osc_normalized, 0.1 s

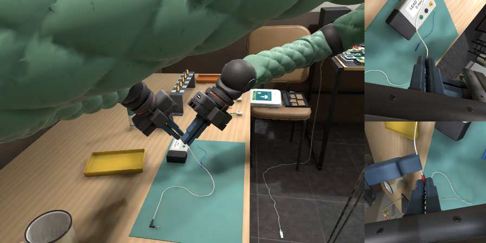R 454 376 914, 11 71 -70, -9 -69 -72, 4. L 495 384 915, -7 -59 -81, -12 -80 59, 4. Camera -115 691 1314, 78 -42 -47, -50 -86 -6

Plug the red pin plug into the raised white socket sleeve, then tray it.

[0.003, 0.002, -0.003, 0.000, 0.000, 0.000, 1.00, 0.000, 0.000, 0.000, 0.000, 0.000, 0.000, 1.00]
